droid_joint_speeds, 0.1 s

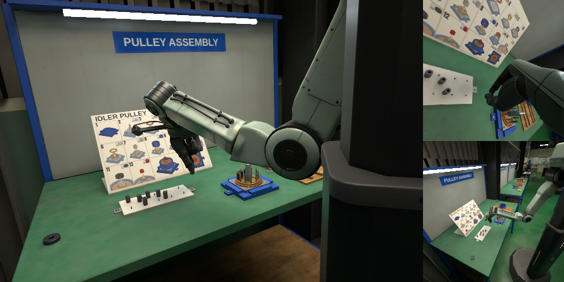R joints -77 18 95 -41 -99 44, 328 483 95, 11 -22 -97, 96 29 5, 0, tips 19 41 149, 22 68 151, 8 52 77, -13 50 70. Torso joints 736. Base. Camera -360 150 352, 91 34 -23, 33 -94 -7

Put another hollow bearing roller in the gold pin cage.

[0.33, -0.41, 0.76, 0.34, 0.19, -0.95, 1.00, 0.000, 0.000, 0.000, 0.000, 0.000, 0.000, 0.000, 0.000, 0.000, 0.000, 0.000, 0.000, 0.000, 0.000, 0.000, 0.00]
